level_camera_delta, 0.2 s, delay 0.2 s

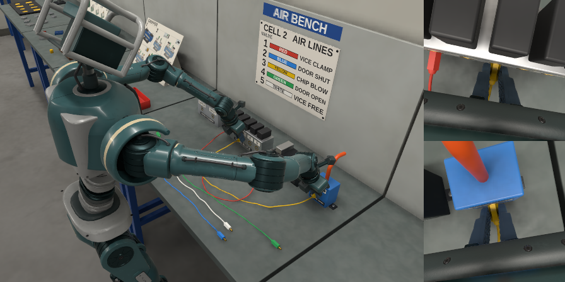R 370 887 925, 37 89 25, 58 -1 -82, 14. L 126 888 1267, 37 89 26, 58 -1 -82, 14. Base. Camera 943, 0 58 81, 100 0 0

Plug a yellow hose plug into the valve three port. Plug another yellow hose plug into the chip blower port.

R498498499501500500518 L499498499500500500518 B500500500
